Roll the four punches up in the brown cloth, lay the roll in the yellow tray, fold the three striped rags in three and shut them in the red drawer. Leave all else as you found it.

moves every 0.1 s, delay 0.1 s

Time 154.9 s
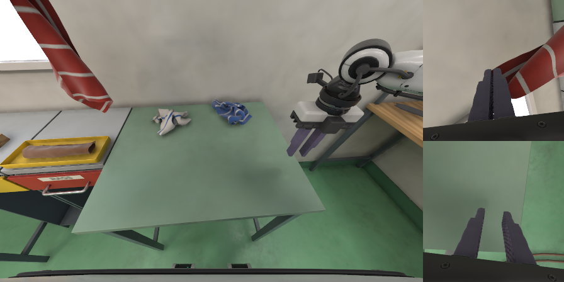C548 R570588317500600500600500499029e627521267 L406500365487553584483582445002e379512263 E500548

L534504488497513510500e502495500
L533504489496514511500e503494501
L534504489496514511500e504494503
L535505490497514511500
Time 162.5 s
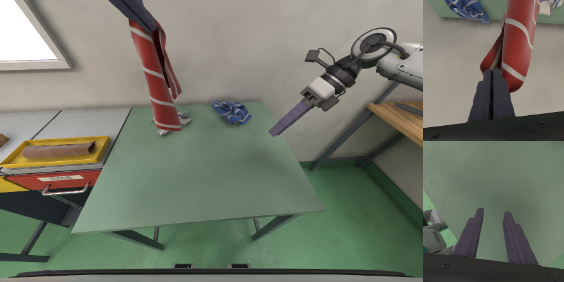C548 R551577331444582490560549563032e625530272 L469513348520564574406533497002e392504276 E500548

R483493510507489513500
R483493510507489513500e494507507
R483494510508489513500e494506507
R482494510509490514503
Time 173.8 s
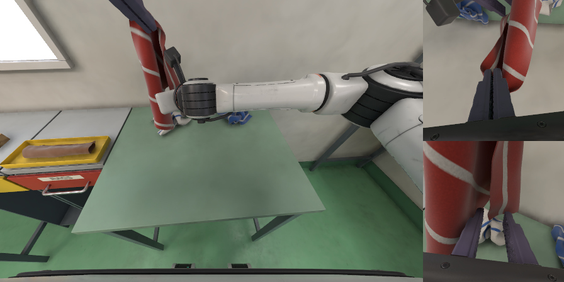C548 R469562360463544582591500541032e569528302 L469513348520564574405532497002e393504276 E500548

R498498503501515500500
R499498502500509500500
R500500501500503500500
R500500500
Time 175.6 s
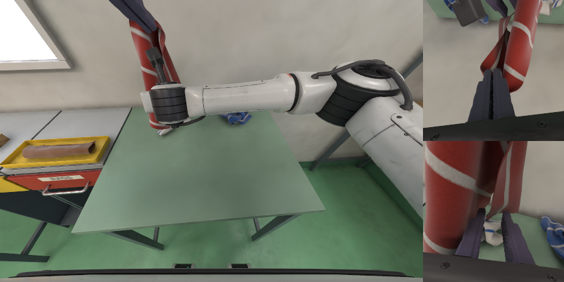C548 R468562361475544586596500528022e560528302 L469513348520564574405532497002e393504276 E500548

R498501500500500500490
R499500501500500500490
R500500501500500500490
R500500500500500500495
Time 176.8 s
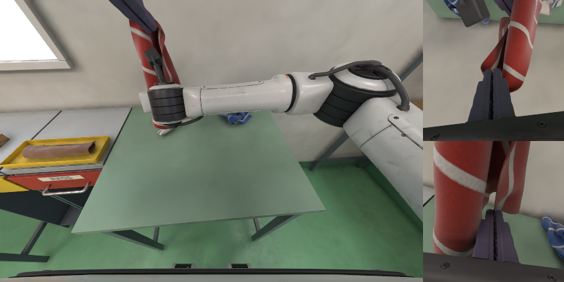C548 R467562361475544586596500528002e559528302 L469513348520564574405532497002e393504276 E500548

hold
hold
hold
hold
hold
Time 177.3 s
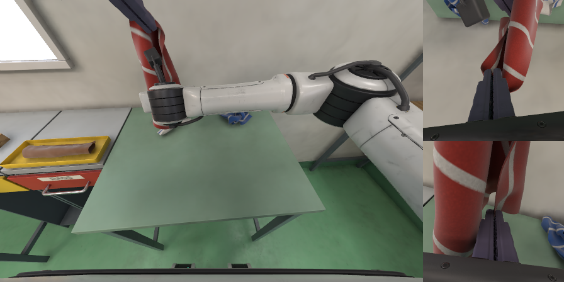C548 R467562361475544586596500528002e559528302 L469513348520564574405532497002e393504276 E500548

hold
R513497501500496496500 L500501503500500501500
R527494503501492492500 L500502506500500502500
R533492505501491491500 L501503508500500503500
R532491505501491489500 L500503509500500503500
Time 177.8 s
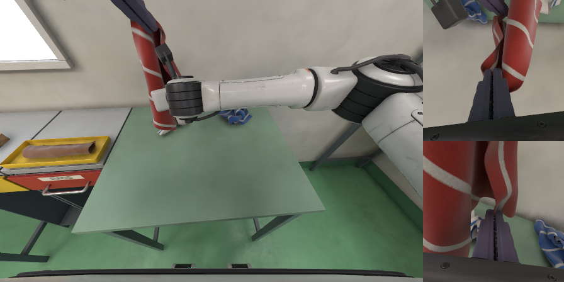C548 R476560362471545585593491537002e571525301 L469514350518565574405530497002e394503277 E500548

R530490505502491487500e533480492 L498503509500500503500
R529489505502492486500 L498503509500500503500
R527486505502492485500 L499502509500500503500
R526484505502491484500 L500502509500500504500
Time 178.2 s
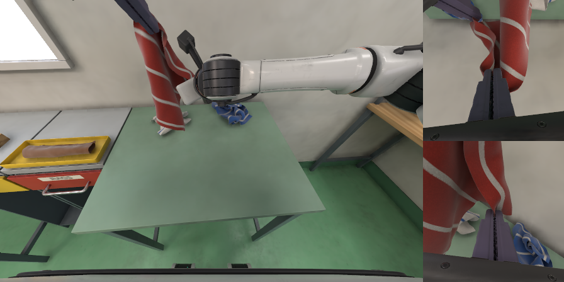C548 R489554364470548582583470548002e584516297 L469515354515566574403525497002e396503279 E500548

R525482505502491484500 L500503510500500504500
R525481505502491484500 L500503509500500504500
R523481506502491484500 L499503509500500503500
R521480506501491484500 L499504508500500504500
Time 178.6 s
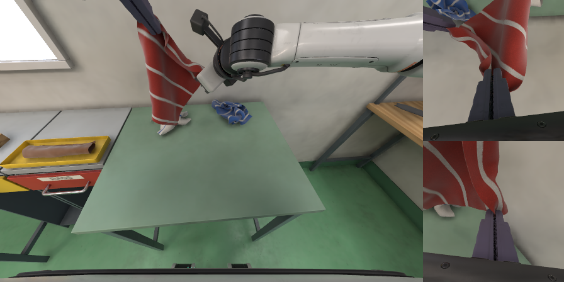C548 R500546367471553580566450557002e592508292 L469516359511567573402520497002e399503281 E500548

R519480506501491484500 L500505508500500504500
R519479506501491484500e507482489 L500504508500499504500
R517479506501491484500e504482490 L500505508499499504500
R516478506500491484500 L500505507499500504500
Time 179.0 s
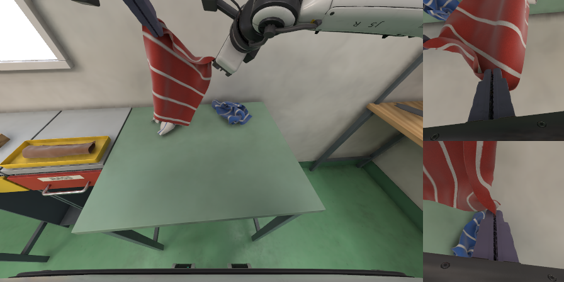C548 R508537369473558577543436564002e595501287 L469519362506568573401514496002e402502283 E500548

R515479506500491484500 L500506506499500503500
R513478505500491485500 L500506506499499502500
R511480504500491485500 L500506506499499502500
R509481504500491486500 L500507505499500502500
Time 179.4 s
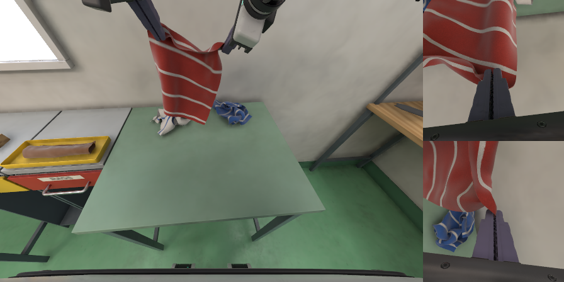C548 R514528372477564573518429568002e594496285 L469521365503570571401510495002e405502284 E500548

R508483504500492487500 L500507505499500502500
R507485503500493488500 L501506504
R504491502500496493500 L501504502
hold
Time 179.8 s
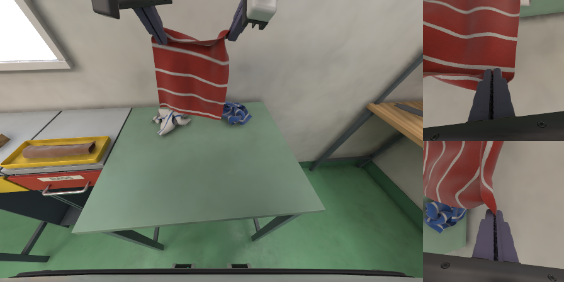C548 R517522373481568571500428569002e591493285 L469524367502571571400508495002e406503285 E500548

R500500500500500499500
hold
hold
R500500500
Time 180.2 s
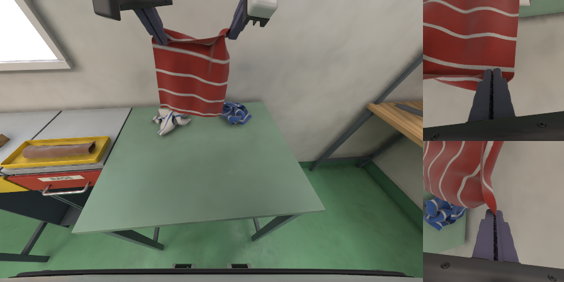C548 R517522373481568571499428569002e591493285 L469524367502571571400508495002e406503285 E500548

hold
hold
hold
hold
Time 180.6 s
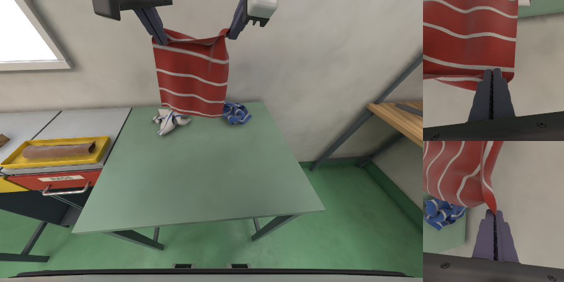C548 R517522373481568571499428569002e591493285 L469524367502571571400508495002e406503285 E500548

hold
hold
hold
hold
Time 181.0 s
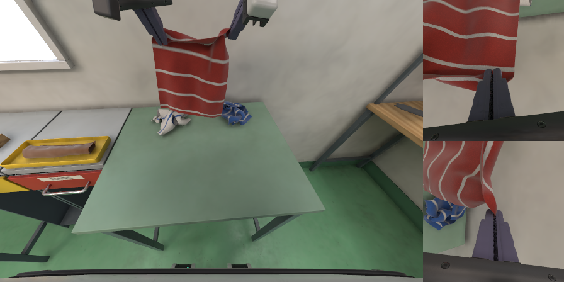C548 R517522373481568571499428569002e591493285 L469524367502571571400508495002e406503285 E500548

hold
hold
hold
hold
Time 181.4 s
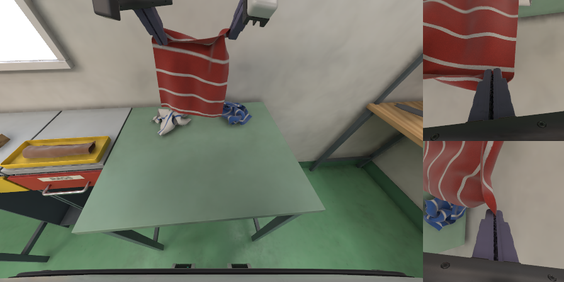C548 R517522373481568571499428569002e591493285 L469524367502571571400508495002e406503285 E500548

hold
R501507501498502495500 L499513499495498504500
R501514502496504490500 L498525498490497506500
R501518502494503490500 L498531497488498505500e511502506
R501520500492502493500 L498531495487499502500e508505506
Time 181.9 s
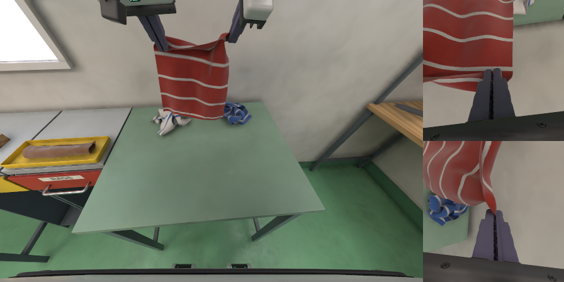C548 R517526373490572568495431572002e584492287 L468531366496577564400502492002e410503288 E500548

R501523496490501496500 L500531491485500500500e507507507
R501526493489500498500 L501531489484500499500
R501529488488500499500 L502530485484500499500
R501528483487500499500 L502528480484500499500
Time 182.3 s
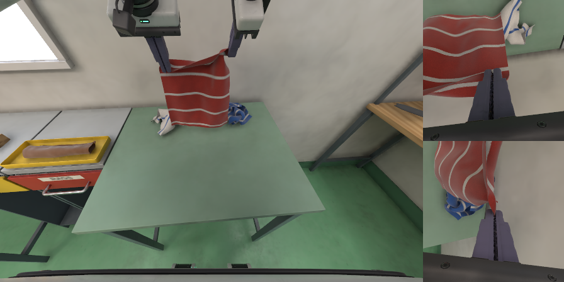C548 R518537371495583556492444582002e581495290 L468545362496590544400500491002e412507291 E500548

R502526477487500499500 L502524476486500499500
R502524473488500499500 L502522473488500499500
R503522470489500499500 L502519470490500499500
R503520468490500499500 L503518469492500499500e491505497
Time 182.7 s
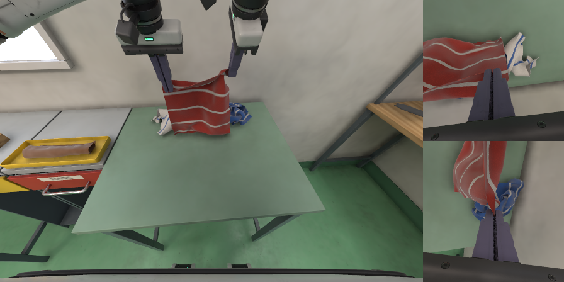C548 R519548361497591540492459591002e583498291 L469555351498597526400500491002e411512292 E500548

R503520467491500499500e510501497 L503517468493500500500
R503520467492500499500e510501497 L502517468493500500500
R503520468492500500500e510503498 L503517467493500499500
R503520468491500500500 L503517467494500499500
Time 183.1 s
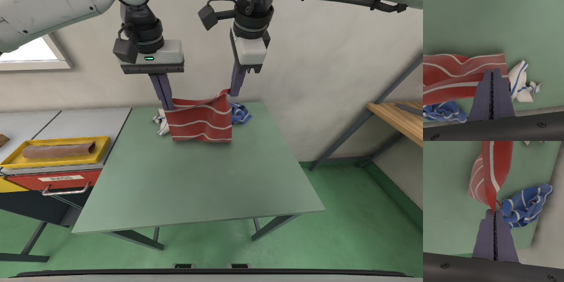C548 R520556346498596529491471595002e587498290 L471563337499599516400500491002e407514290 E500548

R503520467492500499500 L503516468495500500500
R503520468493500499500 L502516468494500500500
R502520468492500499500 L503517468494500500500
R502519469492500499500 L503517469494500499500
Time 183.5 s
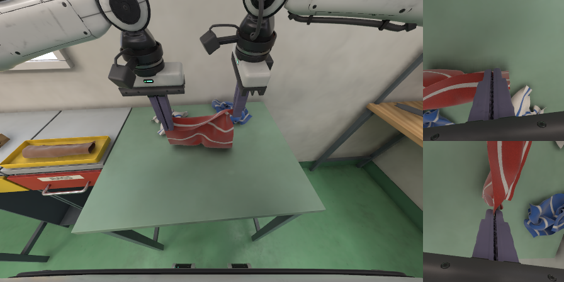C548 R522565332499598518491482598002e591501289 L472570322499600508400500491002e403517289 E500548

R503519469493500500500 L502516470495500499500
R503518470494500500500 L502515470495500500500e495504498
R503517470494500500500 L503515470495500500500e496502498
R502517470495500499500 L503514472495500500500
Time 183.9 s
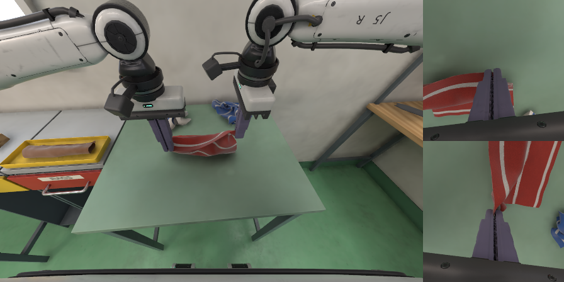C548 R523574318499600508491492599002e595504289 L473577309500600501400500491002e401520288 E500548

R502516472496500499500 L502514473495500499500
R502515473496500500500 L502513473495500499500
R502514473496500500500e505501498 L502512474496500500500
R503513475497500500500 L502511477496500500500
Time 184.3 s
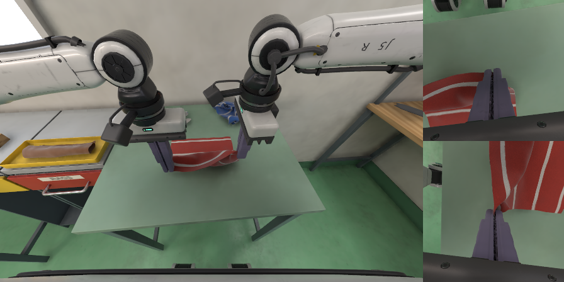C548 R524581306500600502491498600002e597505289 L474583297501600494400500491002e400523288 E500548

R502508485 L501507486
hold
L500500500
hold
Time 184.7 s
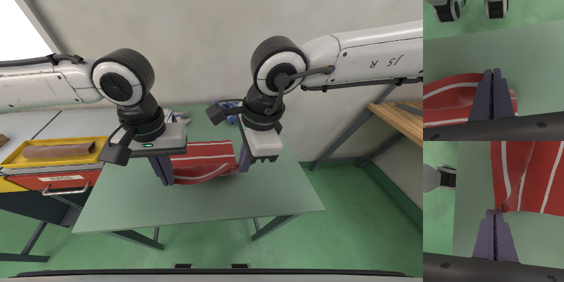C548 R524584300500600501491499600002e598506288 L474586292501600491400500491002e399524288 E500548

hold
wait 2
R501508506493500499500 L499507507494500500500
R503517512486500499500 L498514515489500499500
R503520519484500499500 L496516522487500499500
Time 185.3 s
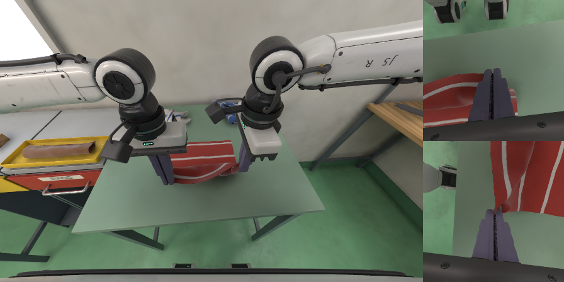C548 R525586303501600493491507599002e596510291 L474588294501599485400500491002e400527289 E500548

R502517524486500499500 L496514525487500499500
R500515526487500498500 L497513526488500499500
R499517527487500498500 L497514527489500499500
R499520526487500499500 L496517526489500499500
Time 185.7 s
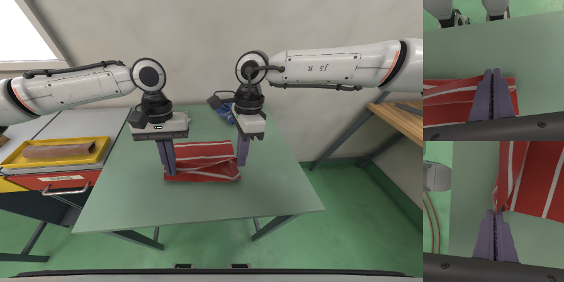C548 R525593313503595470491530595002e586519297 L473594305503594465400500491002e406534292 E500548

R499521524487500499500 L497519524489500499500e521510510
R499522521487500498500 L498519520489500499500
R499520517488500498500 L498517517490501500500
R500512510493500499500 L498512509494501500500
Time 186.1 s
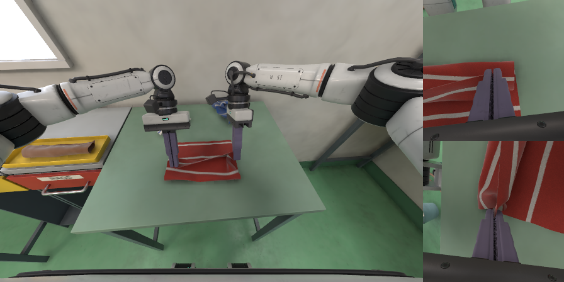C548 R524602322504587450492550586002e569531302 L472601315505586449400501491002e416539297 E500548

L500504503
hold
hold
hold
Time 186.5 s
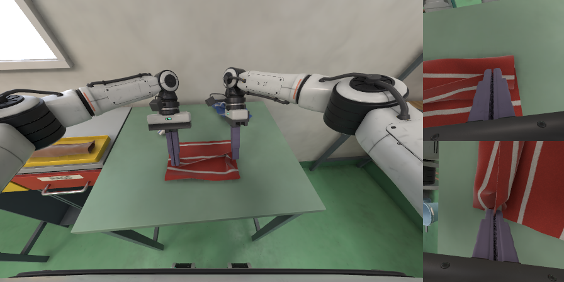C548 R524604324505585447492553584002e567533302 L472603316505584446400501492002e418539297 E500548

L499500500
L499500500
L499500500
R500500500
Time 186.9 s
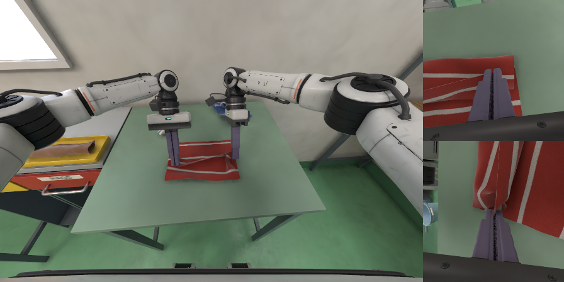C548 R524604324505585447492553585002e567533302 L471603316505584446400501492002e418539297 E500548

L499500500
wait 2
R500490497499500500500 L500490497498500500500
R501481493498500500500 L500480493496500500500
R502478489497500500500 L500477488495500500500e499487501
R502481486496501499500 L501480484495500500500e495483499
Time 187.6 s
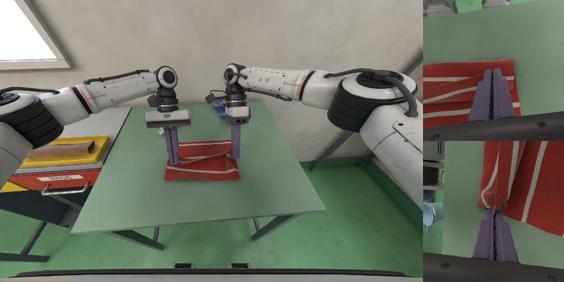C548 R525599322505584446492554584002e570529302 L471598314505582443400501491002e417537297 E500548

R502483483496500499500 L502482480495500500500
R502486479496500500500e512491499 L502485475495500500500
R502491477495500500500 L502491471494500500500
R502499477494500500500 L502500469492500500500
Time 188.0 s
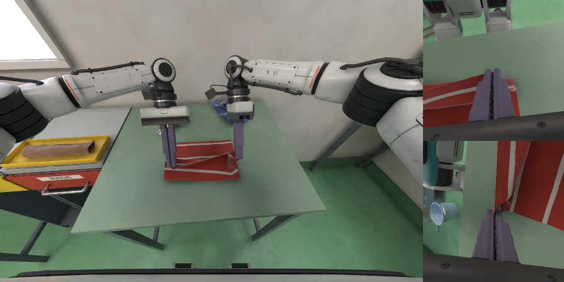C548 R525592314505581442493559581002e575526301 L472591305506578438400500491002e412534296 E500548

R502509484494500499500 L501510478491500499500
R501516493494500499500 L501517489491500499500
R500522502495500500500 L500522499492500500500
R499525509497500500500 L499525506495501500500
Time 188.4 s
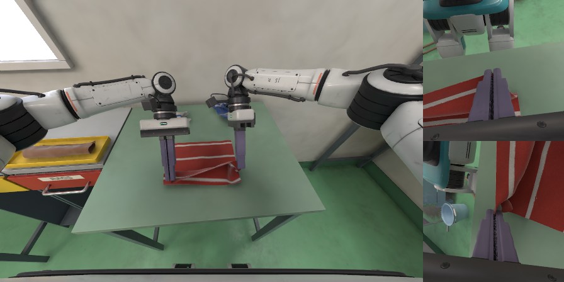C548 R526597308506575435493566575002e574532301 L473596297507569428400500491002e414541296 E500548

R499523514 L498523512498501500500
R499518515 L498519514e514506504
R500510510 L498511509
L499504504
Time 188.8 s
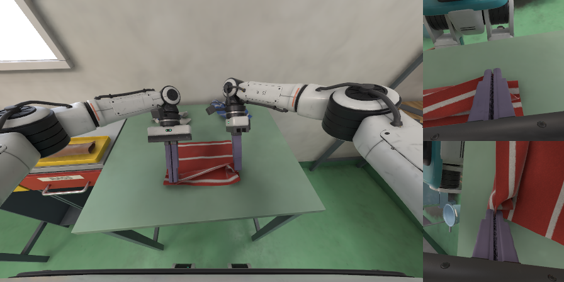C548 R525606313506574433493567574002e567538302 L473605301507566426400501491002e419545297 E500548

hold
R501500500 L499501500
R501501500 L499502499
R500505499 L500506496
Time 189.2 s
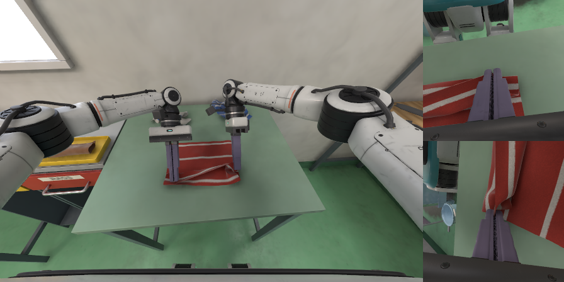C548 R525606314506574434493567574002e567538302 L473605302507567426400501491002e419545297 E500548

R500508499 L500509495
R500507503501500500500 L499509501501500501500
R500504508502500500500 L498506510502500501500
R500501512503500500500 L498503516503500500500
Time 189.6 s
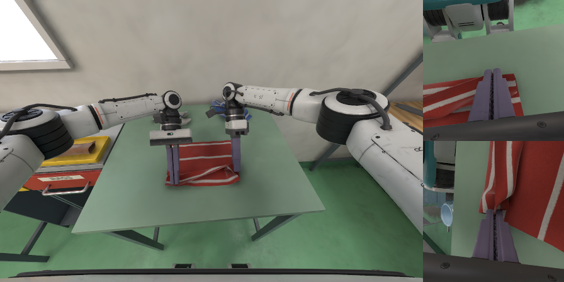C548 R525609315506575434493566575002e565539302 L473608302507568427400500491002e419546297 E500548

R500500514504500500500 L498502518504500500500
R499500514505500501500 L497501519505501501500
R499500514505500501500 L498500519505501501500
R499500513504500500500 L498500518505500501500
